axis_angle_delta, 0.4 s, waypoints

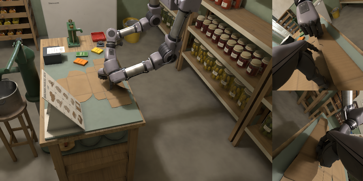R 337 -91 839, 29 1 -96, -2 100 1, 0, tips 12 48 102, 21 47 105, 5 43 69, -12 41 61, -27 39 55. L 376 24 825, 1 -2 -100, -15 99 -2, 72, tips 14 15 122, 26 -102 125, 5 -43 75, -11 -40 66, -27 -38 60. Base. Camera 588 1114 1726, -26 -71 -66, -95 30 6

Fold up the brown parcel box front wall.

right position: 0.7 -0.1 -1.2; rotation: -0.29 0.96 -0.03 1.8; thumb: 0.6 1.6 -0.9; index: -0.1 -1.5 -1.2; middle: 0.0 0.0 -0.3; ring: 0.0 0.1 -0.3; little: 0.0 0.0 -0.1
left position: -0.6 0.3 -1.6; rotation: 0.69 0.18 -0.70 1.5; gripper: 5.8; thumb: -0.2 -0.7 0.1; index: -0.2 1.2 0.2; middle: 0.0 0.0 0.0; ring: 0.0 0.0 0.0; little: 0.0 0.0 0.0
base: 0.0 0.0 0.0
